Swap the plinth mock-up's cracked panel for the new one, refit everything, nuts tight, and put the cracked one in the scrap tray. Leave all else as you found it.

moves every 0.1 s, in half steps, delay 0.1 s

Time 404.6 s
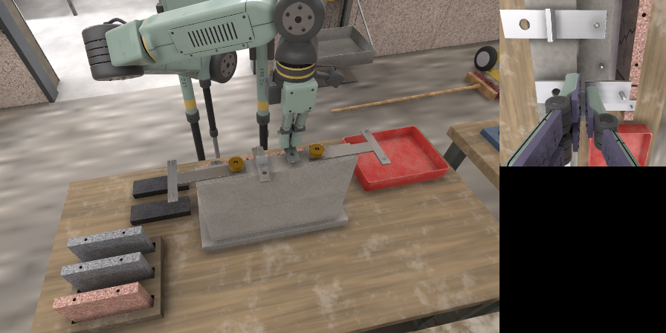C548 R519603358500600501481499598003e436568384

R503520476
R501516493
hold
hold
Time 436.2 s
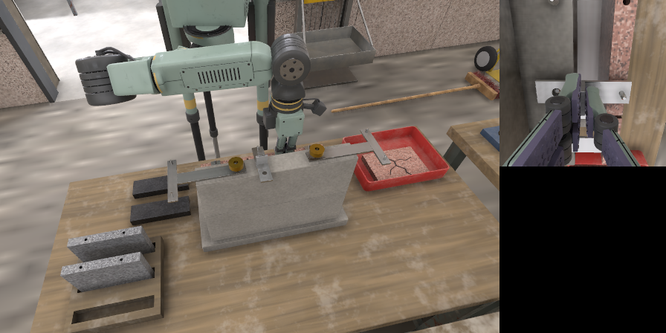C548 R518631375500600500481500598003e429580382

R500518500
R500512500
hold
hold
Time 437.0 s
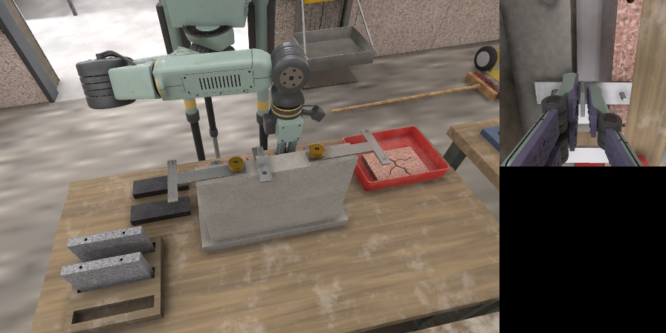C548 R518634375500600500482500598012e429581381

hold
hold
R493484499
R479460500
R466434500
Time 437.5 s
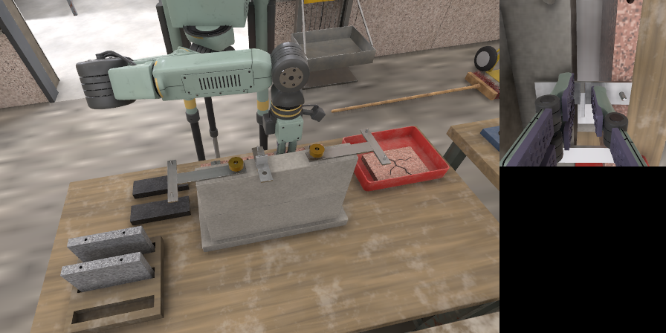C548 R518633375500600500482500598016e428581382

R457414500
R453404500
R454404502
R456410498
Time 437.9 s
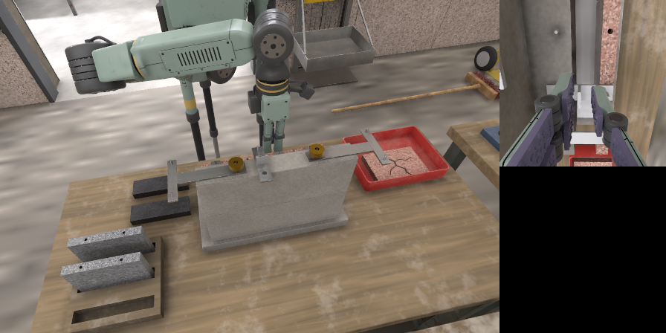C548 R510617375500600499482501598016e422576388

R461418496
R471436479
R486460457
R502480431
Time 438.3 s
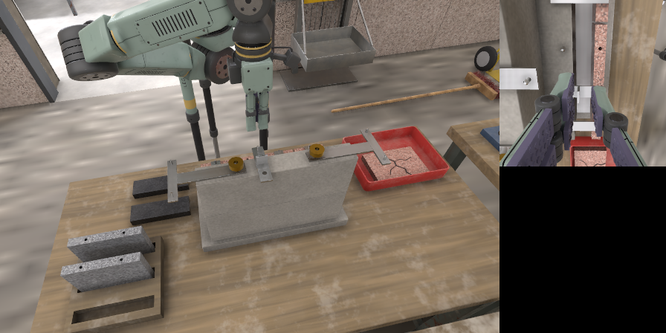C548 R502600373500600499482501598016e420572393

R514494411
R515500408
R513502423
R509502448
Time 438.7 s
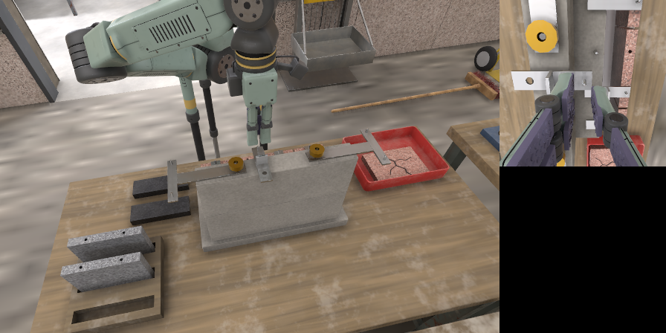C548 R503598357500600501482499598016e426572388

R506500477
hold
hold
hold
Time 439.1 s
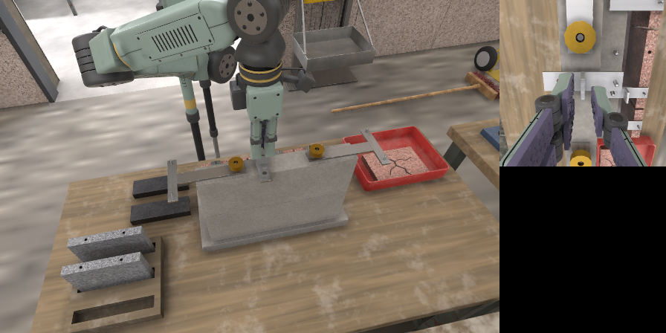C548 R505598350500600500482500598016e429572385

R500516500
R500532500
R500538500
R500534500
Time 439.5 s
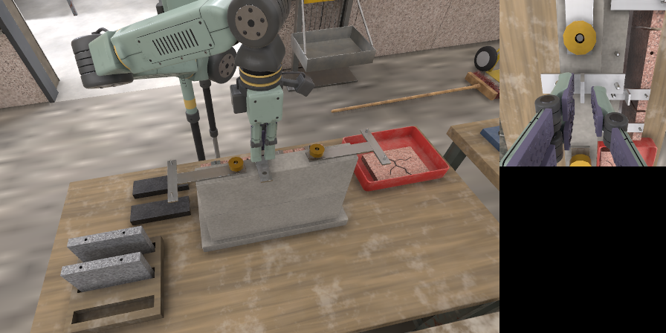C548 R505601351500600500482500598016e428573385

R500520500
hold
R500500500
R500500500500498500484
hold
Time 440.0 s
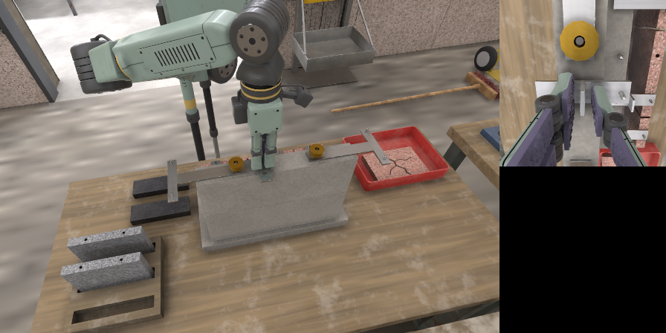C548 R505605350500600500482500598016e427576385

hold
hold
hold
hold
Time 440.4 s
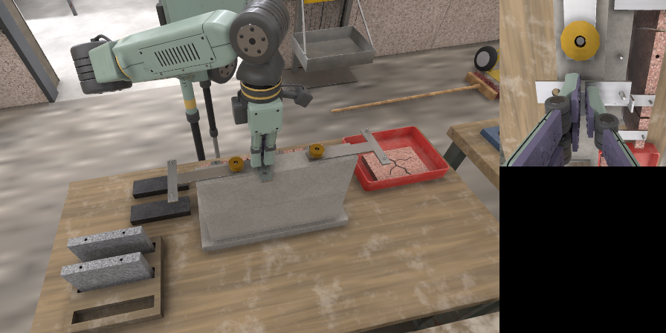C548 R505605350500600500481500598004e427576385

hold
hold
hold
hold
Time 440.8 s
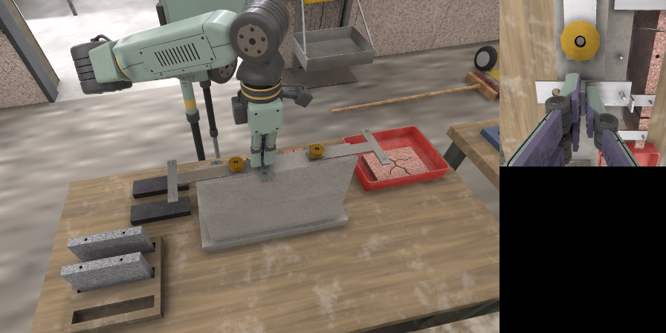C548 R505605350500600500481500598003e427576385

R498490505
R496480514
R489482535
R483492557
R478498573
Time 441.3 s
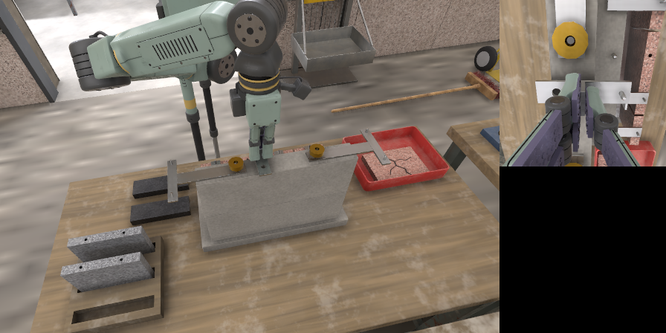C548 R504603354500600499481501598003e426574386

R475500577
R481512562
R488526541
R494550519
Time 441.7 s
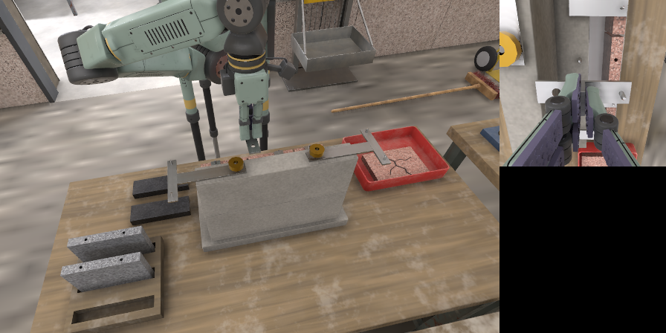C548 R499603368500600499481501598003e418575392

R498568508
R499580503502502499500
R499582503
R499574503
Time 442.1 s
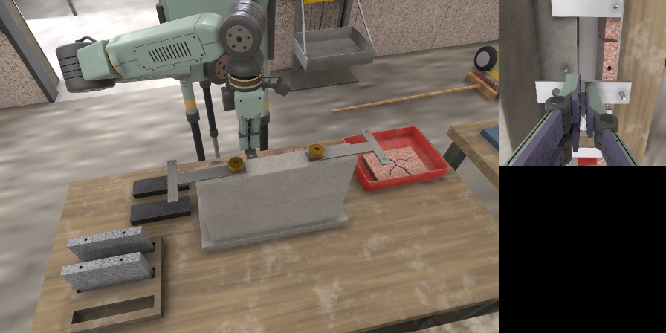C548 R498616371500600500481500598003e414581392

R501558502
R500530500
hold
R500500500
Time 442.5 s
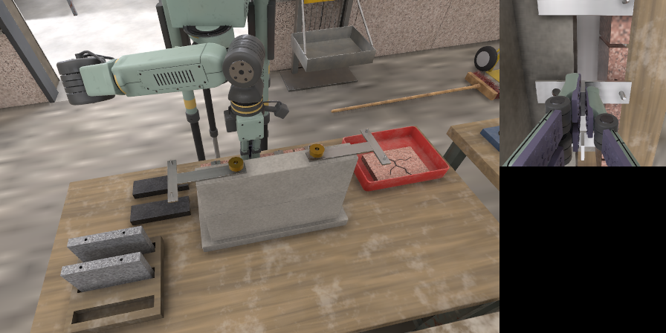C548 R498628371500600500482500598003e412586392

hold
R500500500
R500506500
R500512500
R500516500
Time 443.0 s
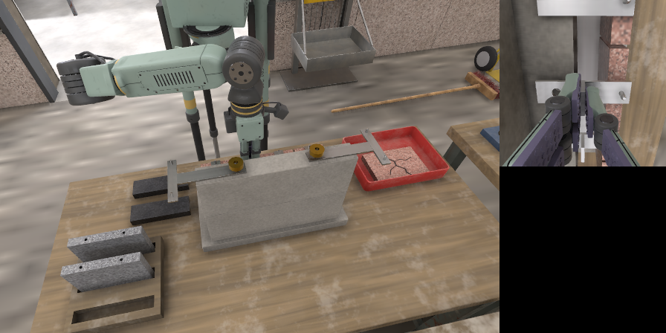C548 R498629371500600500482500598003e412587392

R500516500
R500518500
R500518500
R500512500
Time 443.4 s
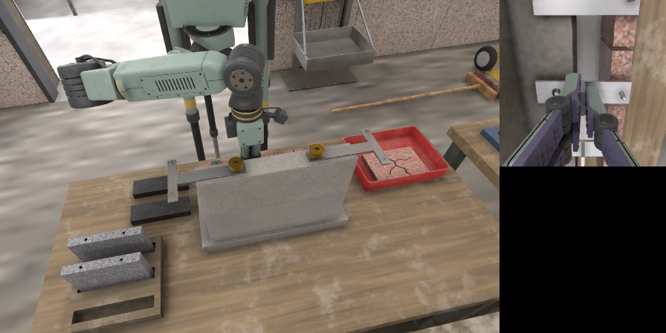C548 R498633371500600500482500598003e412588391

hold
hold
R500504500500500500510
hold
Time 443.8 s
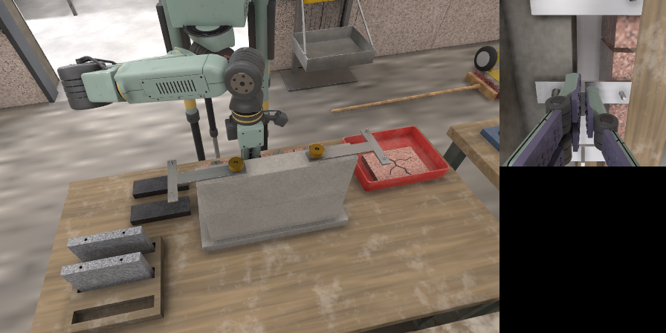C548 R498634371500600500482500598003e412589391

hold
hold
hold
hold
R500484500
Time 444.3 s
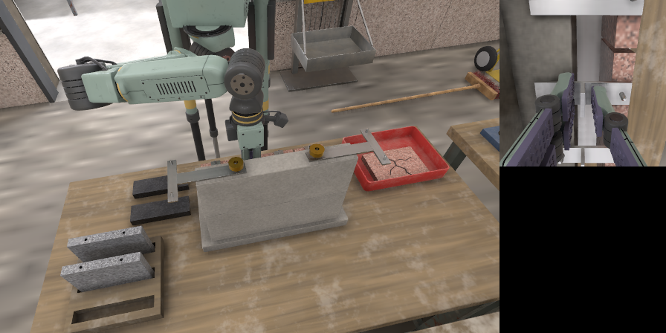C548 R498634371500600500482500598016e412589391

R500458500
R493448499
R481456499
R456474498e470484538
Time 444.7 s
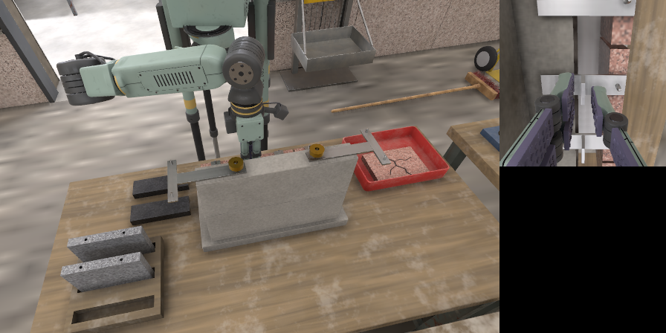C548 R498628371500600500482500598016e412586392

R428490497e451484565
R405498496e437496581
R392500494e436496593
R385500493e441504594
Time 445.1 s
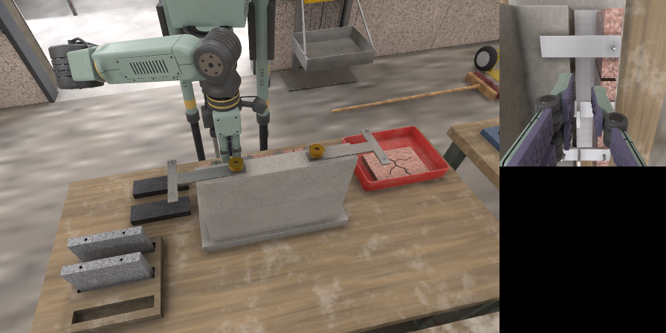C548 R484624370500600500482500598016e403584403

R386500495e451500596
R386500495e459500594
R386500495e468502585
R385500493e475494586
